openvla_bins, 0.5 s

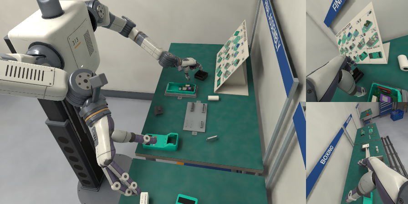R -20 136 533, 86 46 22, -30 81 -50, 96, tips 15 -12 123, 21 106 124, 4 106 125, -13 107 122, -28 104 102. L 248 -166 1435, 43 61 66, -79 61 -4, 52, tips 15 -1 125, 15 -93 126, 6 -43 74, -10 -40 66, -21 -39 60. Camera 961, -9 -73 -68

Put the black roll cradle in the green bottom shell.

128 128 128 128 128 128 255 128 128 128 128 128 128 128 128 128 128 128 128 128 128 128 143 111 143 164 172 174 138 128 128 128 128 128 128 128 128 128 128 128 128 128 128 128
